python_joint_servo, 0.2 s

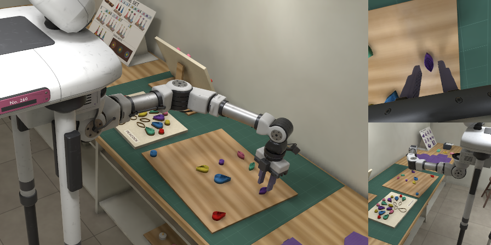R joints -6 86 89 77 94 91 -68, 750 -327 851, 0 0 -100, -6 -100 0, 32. Torso joints 614. Base. Camera -296 -977 1843, 58 60 -55, 77 -63 11
arm.servo_j([-0.104, 1.507, 1.545, 1.348, 1.639, 1.581, -1.187])
arm.gripper.move(0.032)
torso.move(0.614)
base.move(0.000, 0.000, 0.000)

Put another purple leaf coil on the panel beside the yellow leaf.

arm.servo_j([-0.106, 1.497, 1.552, 1.347, 1.646, 1.572, -1.184])
